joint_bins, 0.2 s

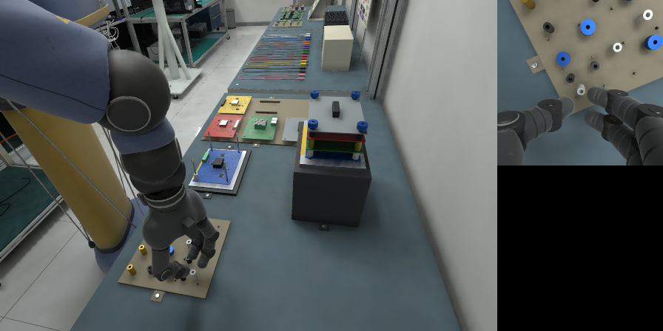R joints 74 89 -109 103 -55 -8 57, 452 -719 66, -1 1 -100, 71 70 0, 13, tips 0 -18 176, 15 18 178, -15 16 178. Torso joints 902. Base. Camera 570 -1029 538, 3 78 -62, 99 -10 -7

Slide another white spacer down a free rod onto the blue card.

126 127 127 127 131 128 128 20 128 128 128 128 128 128 128 128 128 128 128 128 128
